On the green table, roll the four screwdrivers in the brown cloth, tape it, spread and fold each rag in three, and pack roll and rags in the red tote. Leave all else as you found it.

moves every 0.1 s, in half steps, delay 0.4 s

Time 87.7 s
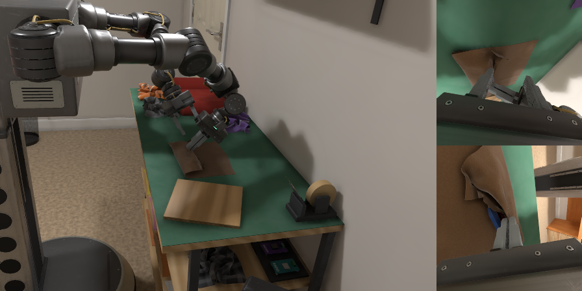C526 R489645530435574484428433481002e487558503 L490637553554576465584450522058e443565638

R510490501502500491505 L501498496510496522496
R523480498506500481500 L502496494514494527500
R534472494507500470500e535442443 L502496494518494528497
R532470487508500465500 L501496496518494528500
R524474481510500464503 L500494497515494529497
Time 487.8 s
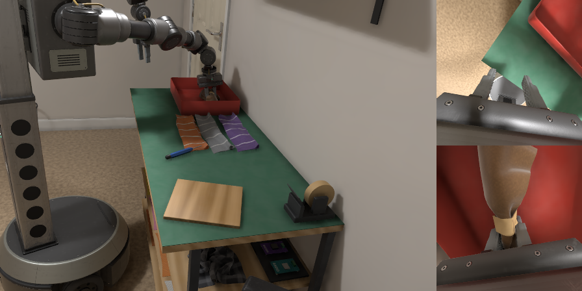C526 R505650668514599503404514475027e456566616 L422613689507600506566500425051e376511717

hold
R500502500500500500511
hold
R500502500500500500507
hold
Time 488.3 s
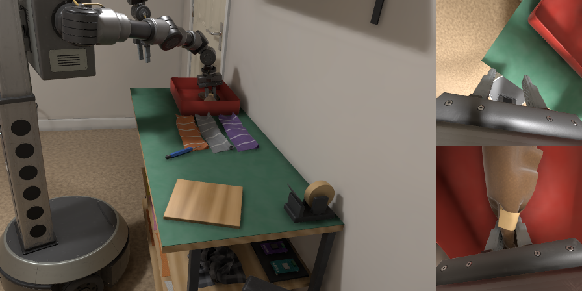C526 R505650668514599503404514475022e456566616 L422613689507600506566500425051e376511717

R500502500500500500508
R500500500
R500500500500500500509
hold
R498500499500500500510
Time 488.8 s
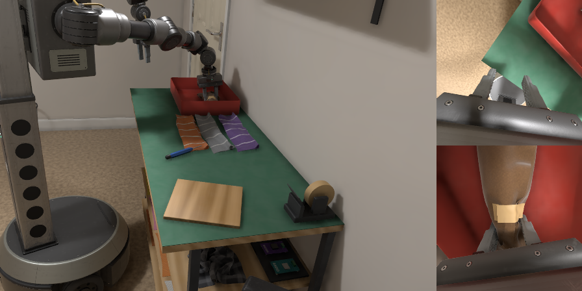C526 R505651668514599503404514475046e456567616 L422613689507600506566500425051e376511717

hold
R500500500500500500509
R500500500
hold
hold
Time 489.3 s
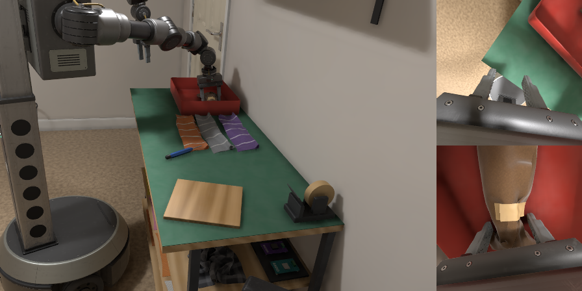C526 R505651668514599503404514475067e456567616 L422613689507600506566500425051e376511717

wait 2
R498482499
R498462499
R500448497
R498452493500500500486
R501452490
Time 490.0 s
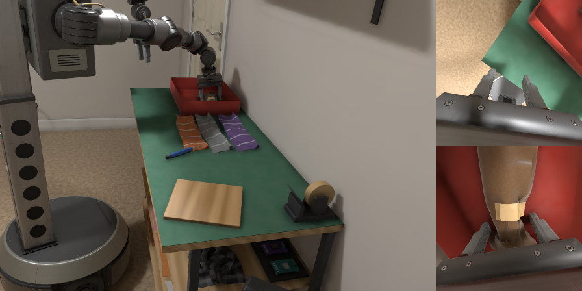C526 R505650668514599503404514475075e456567616 L422613689507600506566500425051e376511717

R502456486499500502472
R501460483
R501464483500500500500
R502476488
hold
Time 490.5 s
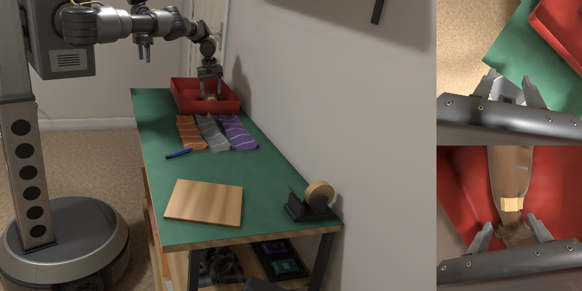C526 R505639667514599504404514475062e461556613 L422613689507600506566500425051e376511717

hold
hold
R498500499
R500500497500500500481
R501508493500494500500
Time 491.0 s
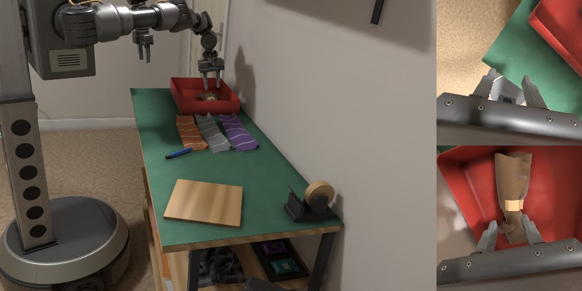C526 R505632664514599504404514475045e467548608 L422613689507600506566500425051e376511717

R503518487497486500464
R503522484497482500500
R502522486498482499474
R500520487498488499500
R502518488498492499500
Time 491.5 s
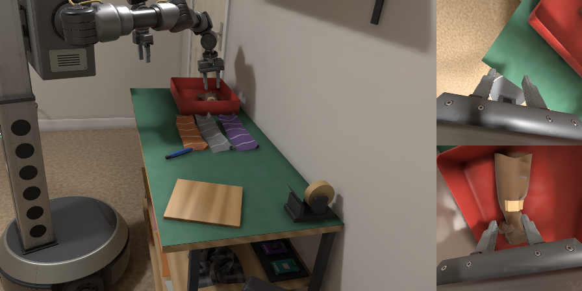C526 R505632663514599504405514473040e468548607 L422613689507600506566500425051e376511717

R501514496
R501514498500498500500
R501514498
R501514498
R500512500
